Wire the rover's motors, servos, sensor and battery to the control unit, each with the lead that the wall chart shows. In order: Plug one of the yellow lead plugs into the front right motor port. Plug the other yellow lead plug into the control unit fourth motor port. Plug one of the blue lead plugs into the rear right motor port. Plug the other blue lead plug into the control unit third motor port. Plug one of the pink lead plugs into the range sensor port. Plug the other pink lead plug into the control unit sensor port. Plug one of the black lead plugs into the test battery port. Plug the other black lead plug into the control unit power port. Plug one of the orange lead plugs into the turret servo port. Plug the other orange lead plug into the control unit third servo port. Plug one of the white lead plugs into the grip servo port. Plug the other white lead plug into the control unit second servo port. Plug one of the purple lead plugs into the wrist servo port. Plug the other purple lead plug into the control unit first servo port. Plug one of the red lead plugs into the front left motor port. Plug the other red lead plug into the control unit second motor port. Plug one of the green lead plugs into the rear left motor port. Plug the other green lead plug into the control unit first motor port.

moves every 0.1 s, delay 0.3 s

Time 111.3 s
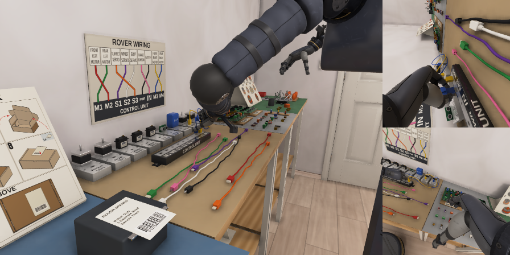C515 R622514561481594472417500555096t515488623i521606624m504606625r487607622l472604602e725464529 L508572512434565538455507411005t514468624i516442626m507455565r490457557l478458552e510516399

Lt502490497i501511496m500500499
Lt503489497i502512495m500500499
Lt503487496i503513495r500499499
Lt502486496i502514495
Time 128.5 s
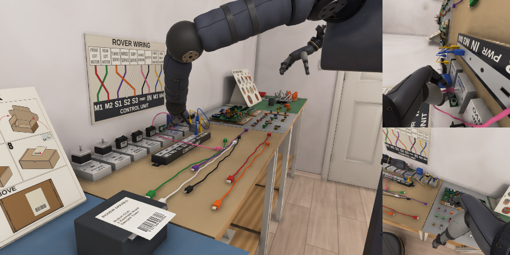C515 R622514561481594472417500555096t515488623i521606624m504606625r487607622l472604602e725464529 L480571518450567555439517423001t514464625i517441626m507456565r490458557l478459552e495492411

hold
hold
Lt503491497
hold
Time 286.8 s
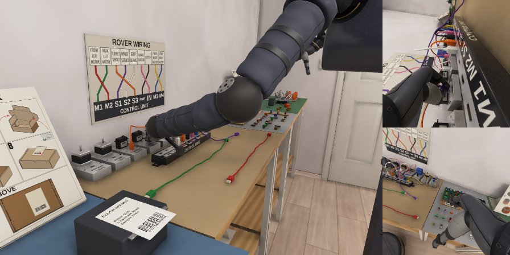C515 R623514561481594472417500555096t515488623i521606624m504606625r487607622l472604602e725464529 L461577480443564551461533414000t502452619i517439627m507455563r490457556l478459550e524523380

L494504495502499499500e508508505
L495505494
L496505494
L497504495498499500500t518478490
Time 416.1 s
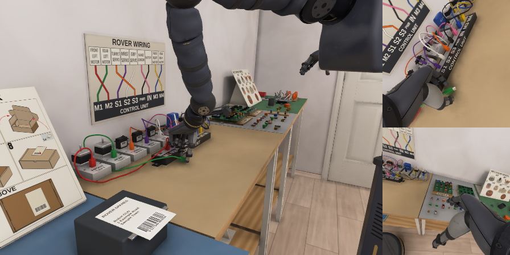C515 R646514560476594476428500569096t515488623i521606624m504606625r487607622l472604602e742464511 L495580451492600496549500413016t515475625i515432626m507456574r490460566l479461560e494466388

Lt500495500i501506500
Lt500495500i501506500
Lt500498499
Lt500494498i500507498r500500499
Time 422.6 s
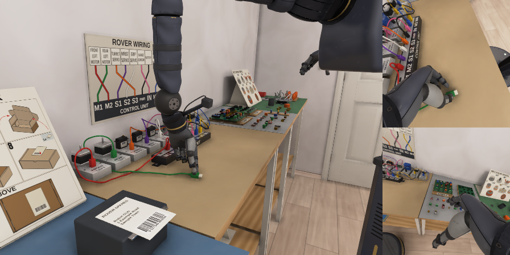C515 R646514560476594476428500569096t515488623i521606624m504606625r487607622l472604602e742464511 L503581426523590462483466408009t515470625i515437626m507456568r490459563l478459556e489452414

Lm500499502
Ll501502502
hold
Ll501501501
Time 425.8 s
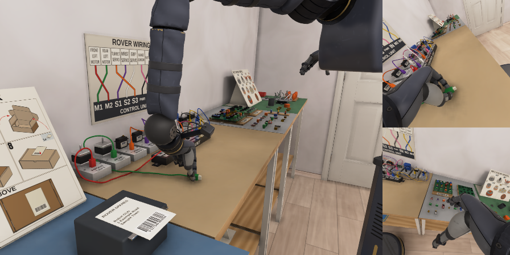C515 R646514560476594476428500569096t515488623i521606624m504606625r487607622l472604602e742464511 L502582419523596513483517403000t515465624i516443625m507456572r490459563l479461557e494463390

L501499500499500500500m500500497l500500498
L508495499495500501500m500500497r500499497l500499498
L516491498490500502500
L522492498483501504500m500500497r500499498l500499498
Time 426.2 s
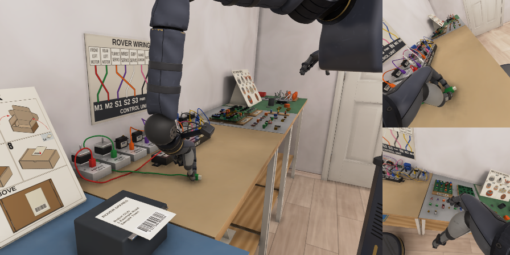C515 R646514560476594476428500569096t515488623i521606624m504606625r487607622l472604602e742464511 L502582419523596513483517403000t515465624i516443625m507456568r490460560l479461554e494463390

L525495498478501505500
L526498498476502504500
L525499497476502504500m500499499r499499499l500499499
L524501497476501504500
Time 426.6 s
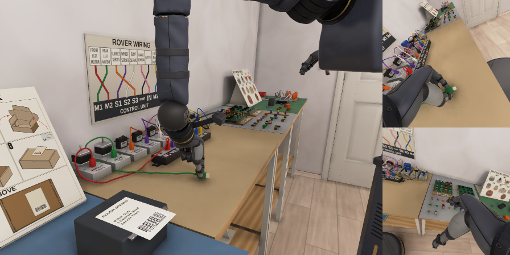C515 R646514560476594476428500569096t515488623i521606624m504606625r487607622l472604602e742464511 L510579417518598490483494402000t515465624i516443625m507456564r490459557l478459552e492453395

L524502496477501504500
L522505496481502504500
L519509497486502503500
L511508498491501502500
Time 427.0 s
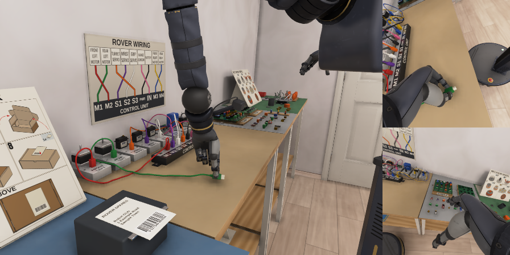C515 R646514560476594476428500569096t515488623i521606624m504606625r487607622l472604602e742464511 L519579415513591461482463409001t515465624i516443625m507455563r490458556l478458551e492450396

hold
hold
hold
hold
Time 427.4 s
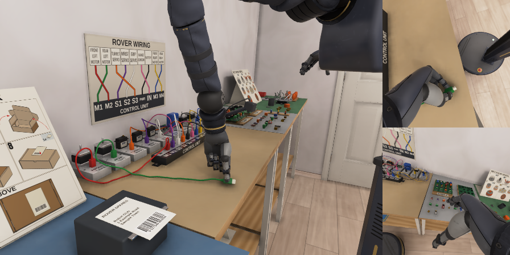C515 R646514560476594476428500569096t515488623i521606624m504606625r487607622l472604602e742464511 L525582414509583445482447417001t515465624i516443625m507455563r490458556l478458551e493459390

L501500501501500500500t501491498i501508498
L501500504502500499500t500498500i500501500
L501500506502499499500t500501500i500499500
L501500506502499500500t500502499i500498499
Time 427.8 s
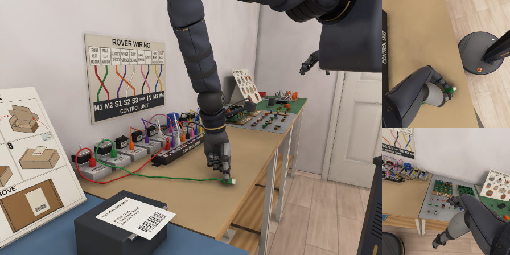C515 R646514560476594476428500569096t515488623i521606624m504606625r487607622l472604602e742464511 L525582414509583445482447417001t515465624i516443625m507455563r490458556l478458551e493458390

L501500505503500500500t500501499
L501500504503500499500i500499500
L501500504502500499500
L501500504502500500500
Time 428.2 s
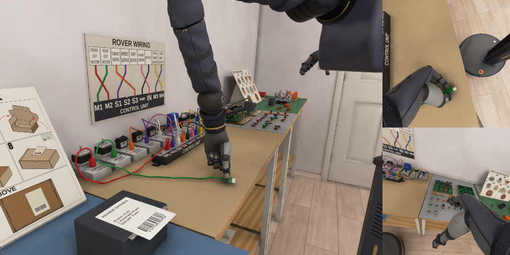C515 R646514560476594476428500569096t515488623i521606624m504606625r487607622l472604602e742464511 L526582416510585448482450415005t515467624i516441625m507455563r490458556l478458551e493459390

L501500504502500500500
L501500504502500499500
L501499504i499499500
L501498502501500500500
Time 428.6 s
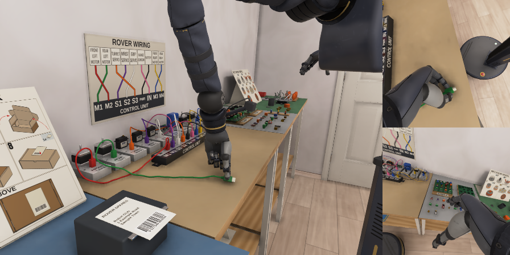C515 R646514560476594476428500569096t515488623i521606624m504606625r487607622l472604602e742464511 L526582418510586451482453414005t515467624i516441625m507455563r490458556l478458551e493459390

L500495500501500500500
L499492498503500500500i500499500m500500503r500502503l500501501
L498491496507500499500m500502507r500502506l501502505
L498490494511500498500m500503506r500500505l500501504
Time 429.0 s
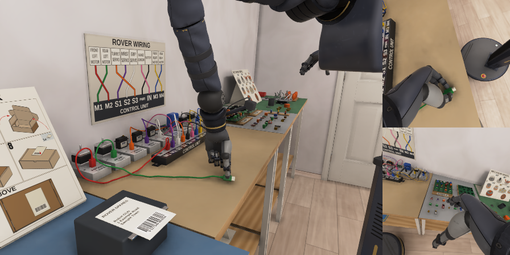C515 R646514560476594476428500569096t515488623i521606624m504606625r487607622l472604602e742464511 L527581419511587452481455413005t515467624i516440625m507455563r490458556l478458551e493458390

L499491493511500497500m499501506r500500503l500501503
L501494495507500498500m499499504r500500502l501502503
Lm500499504r500500502
Lt500501501r500500502l501501502
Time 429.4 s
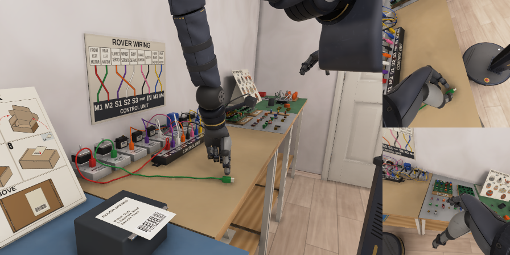C515 R646514560476594475428500569096t515488623i521606624m504606625r487607622l472604602e742464511 L526577418513592464480467408004t515467624i516439625m507457570r490459562l478460555e495451388

Lr500500502
Lr500500502l500499501
hold
L499500500501500500500i500499500l500499501
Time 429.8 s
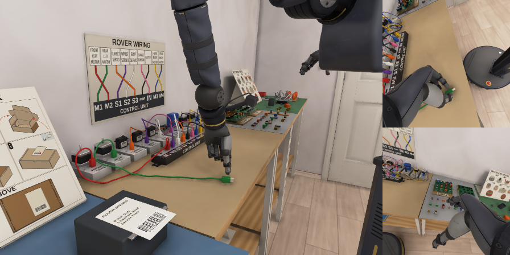C515 R646514560476594476428500569096t515488623i521606624m504606625r487607622l472604602e742464511 L526576417514593466480469407005t515468624i516439625m507456574r490459564l479462558e496451386

L499500500505500499500
L499500501509499498500
L499500501510498498500
L500500500510498497500
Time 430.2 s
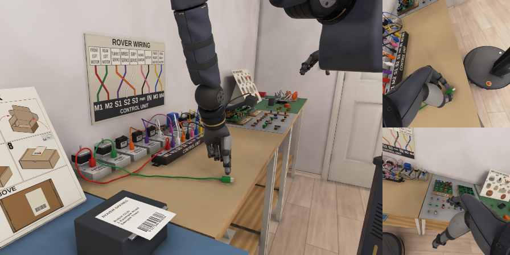C515 R646514560476594476428500569096t515488623i521606624m504606625r487607622l472604602e742464511 L526576417514594469480472406006t515468625i516438625m507456574r490459566l479461559e496451385

L500501500510499497500
L499501501510499498500
L499501501510498498500
L499501502508498499500
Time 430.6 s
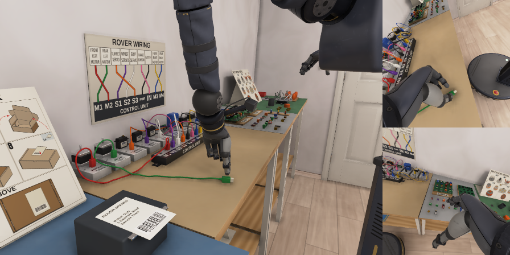C515 R646514560476594476428500569096t515488623i521606624m504606625r487607622l472604602e742464511 L526577418518597482481485403006t515468625i516438625m507456574r490459566l479461559e499453380

L499503506500498500500
L499504509493497502500
L499505507493498502500
L499505503
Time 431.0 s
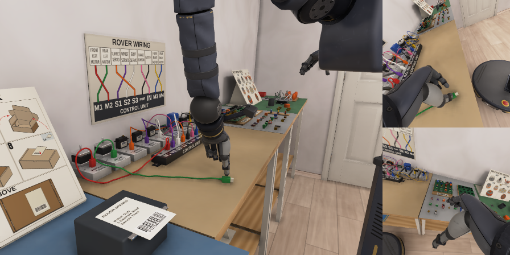C515 R646514560476594476428500569096t515488623i521606624m504606625r487607622l472604602e742464511 L526577419520598494483497401006t515468625i516438625m507456574r490459566l479461559e500455377

L500504500499500500500
L500503499
hold
Lt501499500
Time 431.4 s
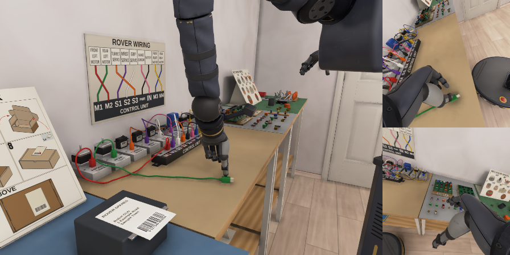C515 R646514560476594476428500569096t515488623i521606624m504606625r487607622l472604602e742464511 L525579421519597487486489402006t515469625i516438625m507456574r490459566l479461559e499456378

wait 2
L499502500
L500501500
L500500502
L500500504t501499499
L501501505
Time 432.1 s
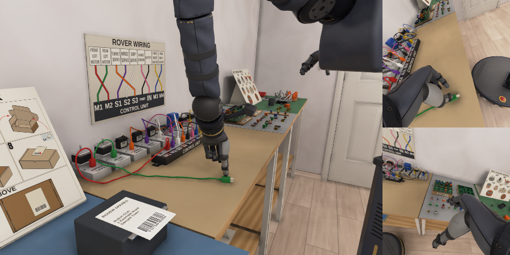C515 R646514560476594476428500569096t515488623i521606624m504606625r487607622l472604602e742464511 L525579421519597486486489402006t515468625i516438625m507456574r490459566l479461559e499456378

L501501505t501500500
L500501505t500501500
L500501504
L501501504t499500500
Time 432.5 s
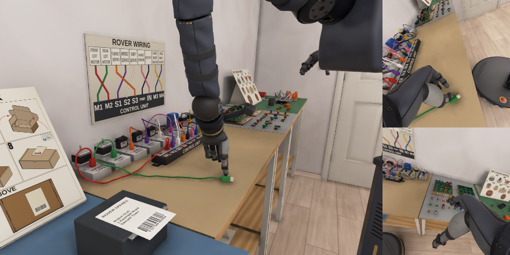C515 R646514560476594476428500569096t515488623i521606624m504606625r487607622l472604602e742464511 L526579423519597486486489402005t515467624i516438625m507456574r490459566l479461559e499457379

L501501504
L501501504
L500501503
L500500503
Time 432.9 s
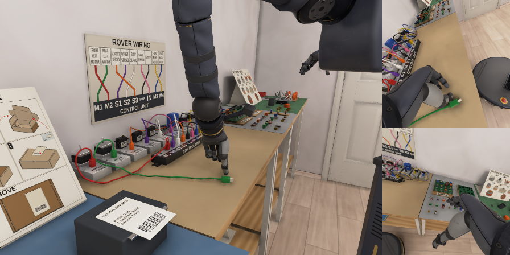C515 R646514560476594476428500569096t515488623i521606624m504606625r487607622l472604602e742464511 L526580425519597487486489402006t515468624i516438625m507456574r490459566l479461559e499458379

L500497502
L501492500
L500488497
L499489496
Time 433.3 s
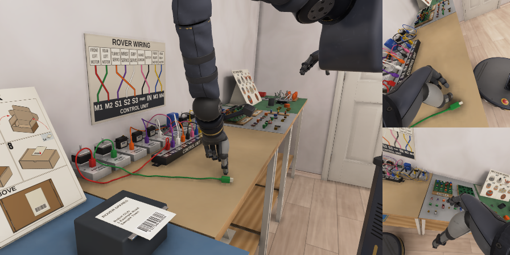C515 R646514560476594476428500569096t515488623i521606624m504606625r487607622l472604602e742464511 L526580426519597487486489402005t515468624i516438625m507456574r490459566l479461559e498459379

L499491496
L500495498
hold
hold
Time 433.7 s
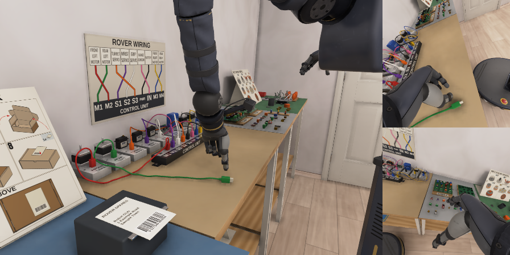C515 R646514560476594476428500569096t515488623i521606624m504606625r487607622l472604602e742464511 L526576425519597487486489402005t515468624i516438625m507456574r490459566l479461559e499455379

hold
hold
L498494495503500500500t500506500i499495500
L495489489506500500500t500507500i499494500
L493490483507500501500
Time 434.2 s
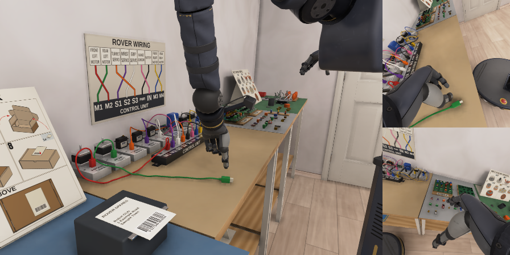C515 R646514560476594476428500569096t515488623i521606624m504606625r487607622l472604602e742464511 L526575425519597487486489402005t515468624i516438625m507456574r490459566l479461559e500453378

L492495480507500501500i500497500
L492502482505500501500
L493507487
L496506494
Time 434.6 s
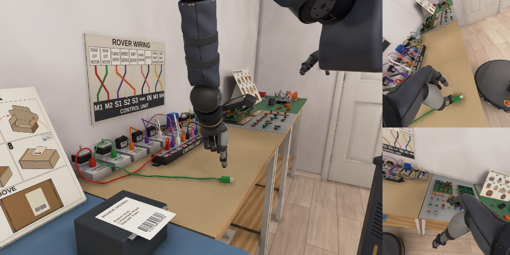C515 R646514560476594476428500569096t515488623i521606624m504606625r487607622l472604602e742464511 L523571419518598496486498401015t515474624i515432625m507456574r490459566l479461559e503449375

L499503498
hold
hold
hold
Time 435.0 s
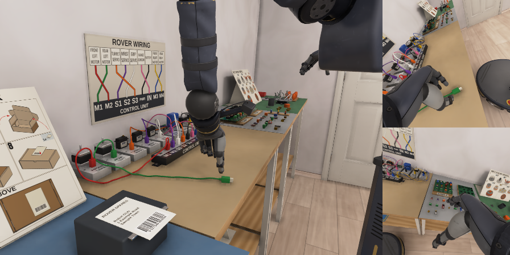C515 R646514560476594476428500569096t515488623i521606624m504606625r487607622l472604602e742464511 L521573416517598498486500401015t515474624i515432625m507456574r490459566l479461559e502450375

hold
L499503501499500492500
L498506502498500484500
L498509502497500476500
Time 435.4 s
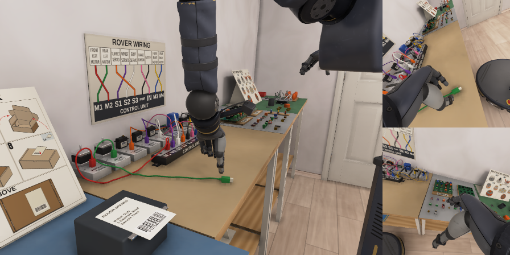C515 R646514560476594476428500569096t515488623i521606624m504606625r487607622l472604602e742464511 L521573416517598497486500401015t515474624i515432625m507456574r490459566l479461559e502450375

L498511503496499472500
L499513501495500473500
L500514501496500476500
L501515501497500482500
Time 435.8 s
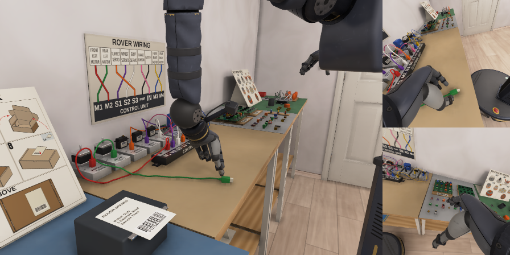C515 R646514560476594476428500569096t515488623i521606624m504606625r487607622l472604602e742464511 L522576416547588494486501401015t515474624i515432625m507456574r490459566l479461559e496458384

L501516501498499488500
L501511500
hold
hold
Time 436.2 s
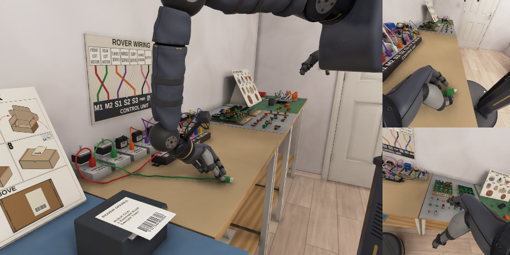C515 R646514560476594476428500569096t515488623i521606624m504606625r487607622l472604602e742464511 L523582417569572491486500401015t515474624i515432625m507456574r490459566l479461559e494473390

hold
L499500499500500500500t500496500i500504500
L497500498500500499500
Li500504500
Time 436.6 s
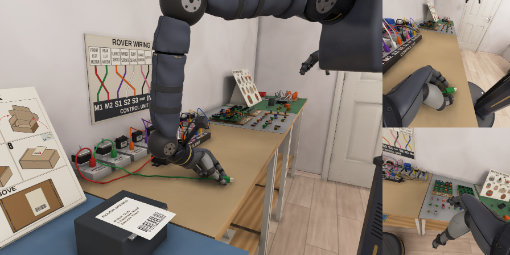C515 R646514560476594476428500569096t515488623i521606624m504606625r487607622l472604602e742464511 L523583417570571491487500401015t515474624i515432625m507456574r490459566l479461559e494474390

Lt500497500i500504500
L501500500i500504500
Lt499497500i500504500
Lt499497500i500504500
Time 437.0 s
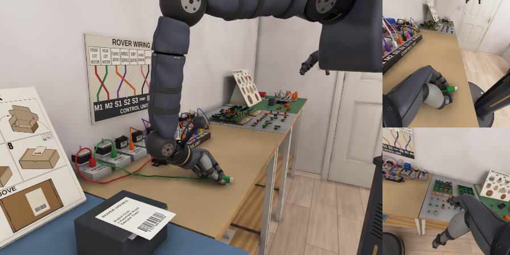C515 R646514560476594476428500569096t515488623i521606624m504606625r487607622l472604602e742464511 L522583416570570491487500401009t516470624i515436625m507456574r490459566l479461559e494475390

Lt499497500i500504500
Lt500497500i501505500
L500498500t499496500i500503500
L500493500t500497499i501504499
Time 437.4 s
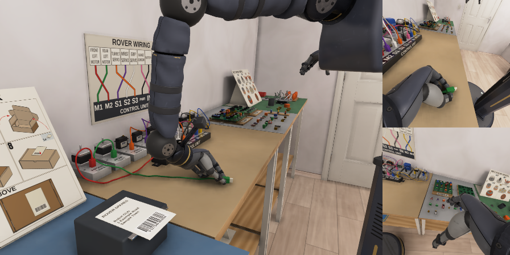C515 R646514560476594476428500569096t515488623i521606624m504606625r487607622l472604602e742464511 L522583416570570491487500401004t516467624i516441625m507456574r490459566l479461559e494475390

L500488500t501492498i502508497m500500498r500500498l500500498
L500480500t501493498i501508497m500500497r500500497l501500497
L500475500t501495498i501505498m500500497r500500497
L500483500i500505498m500500497r500500497l501499498
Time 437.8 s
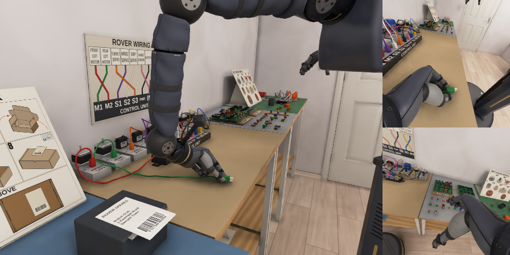C515 R646514560476594476428500569096t515488623i521606624m504606625r487607622l472604602e742464511 L522581416570570491487500401002t515466624i516443626m507456574r490459566l479461559e494474390

L500494500m500500497r500500497l500500498
Lm500500497l500500498
Lm500500497r500499497l500499498
hold
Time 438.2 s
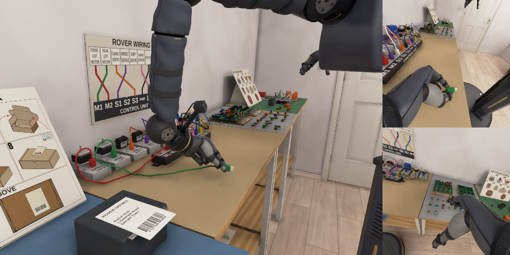C515 R646514560476594476428500569096t515488623i521606624m504606625r487607622l472604602e742464511 L522574416570571491487500401002t515466624i516443625m507456570r490459562l479460556e495466387

L501494500
L501483500
L496471502499497504500
L487462508498492511500
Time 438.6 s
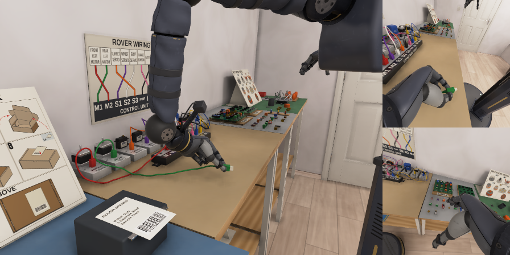C515 R646514560476594476428500569096t515488623i521606624m504606625r487607622l472604602e742464511 L522573416570570491487500401002t515466624i516443625m507456567r490459559l479459553e495466387

L479458515497487518500
L473460520496482523500e528443476
L471464522495480527500
L470467523495479528500t501494498m500500499r500499499
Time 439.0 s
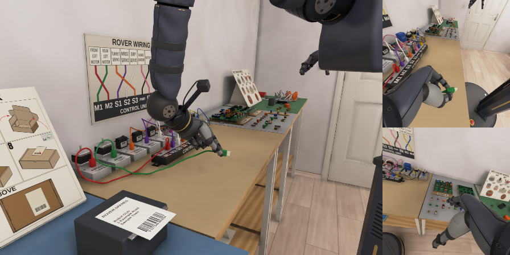C515 R646514560476594476428500569096t515488623i521606624m504606625r487607622l472604602e742464511 L517559420560580496498496400002t515466624i516443625m507456567r490459559l479459553e500446380

L471472523493479528500t501492498i501507498m500499498l500499499
L472477524492480528500t501491498i501508497m500499498r500499498
L474483524490480527500t502490497i502510496m500500498l500499498
L477489524488481525500t502489497i502511496m500500498e494514498
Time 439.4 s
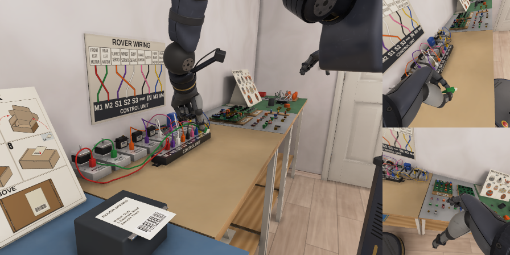C515 R646514560476594476428500569096t515488623i521606624m504606625r487607622l472604602e742464511 L505546428529596501526493404001t515466624i516443625m507456566r490458558l479459553e510431373

L479495524487481523500t502487496i502512496e476523514
L481500524486482522500e465536522
L483504524485482521500i502513495r499499499
L485509523484481520500t501488496
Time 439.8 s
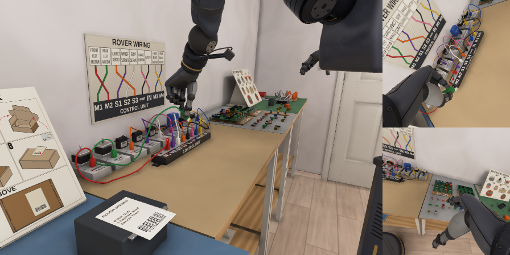C515 R646514560476594476428500569096t515488623i521606624m504606625r487607622l472604602e742464511 L492540439490598486557494418001t516465624i516443625m507455563r490457557l478458551e512433370

L486514523483481520500
L485525524482481520500
L485537524482481520500
L491547519486485515500
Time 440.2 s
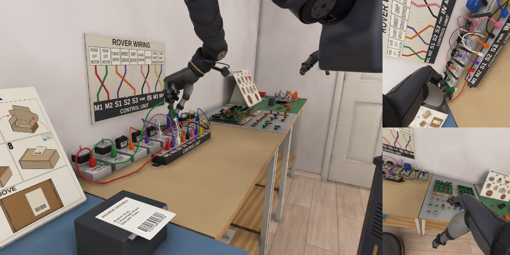C515 R646514560476594476428500569096t515488623i521606624m504606625r487607622l472604602e742464511 L485541446472588463576497435001t516465624i516443625m507455563r489457556l478458551e499450380

L498551510492493508500
L500545503
L501535499500500501500
L501523500
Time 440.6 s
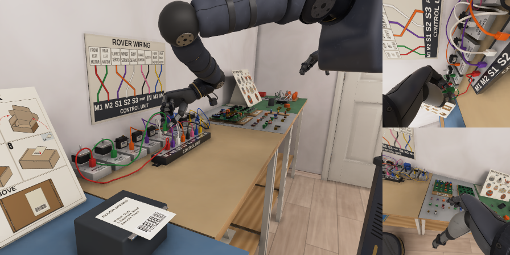C515 R646514560476594476428500569096t515488623i521606624m504606625r487607622l472604602e742464511 L480556453465570438589505455001t516465624i516443625m507455563r489457556l478458551e492483403

L501514501i502512496
L500506501t501493498i501507498
Lt501496499i501505499
Lm500500501r500501501l501501501
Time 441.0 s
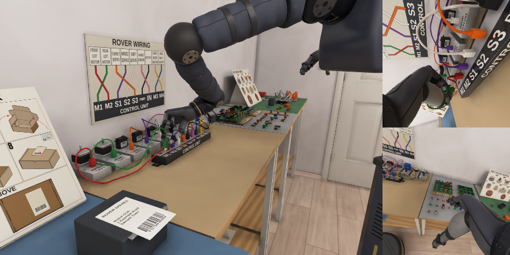C515 R646514560476594476428500569096t515488623i521606624m504606625r487607622l472604602e742464511 L480569453464569437589506456001t516465624i516443625m507455563r489457556l478458551e494493409

Lt500496499i501506498
Lm500500502r500501501
hold
hold
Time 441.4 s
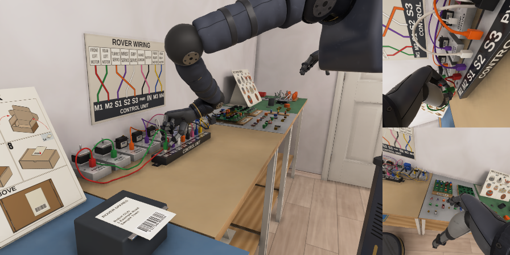C515 R646514560476594476428500569096t515488623i521606624m504606625r487607622l472604602e742464511 L480570453464569437589506455002t516466624i516443626m507455563r490457557l478459551e495494409

L498502501498501499500
L496505502497501498500
L494505504497501498500
L492503505e499498505
